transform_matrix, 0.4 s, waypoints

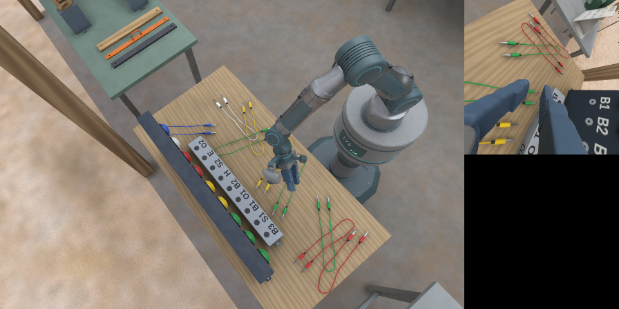R 544 -2 184, 21 63 -75, 85 26 46, 24. Base. Camera 836 157 1382, -15 -33 -93, -78 61 -9
matrix: -0.488 0.848 0.206 0.544 0.728 0.265 0.633 -0.002 0.482 0.459 -0.746 0.184; gripper: 0.024
base: 0.000 0.000 0.000

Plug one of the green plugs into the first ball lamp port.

matrix: -0.177 0.892 0.416 0.567 0.700 -0.183 0.690 0.008 0.692 0.413 -0.592 0.155
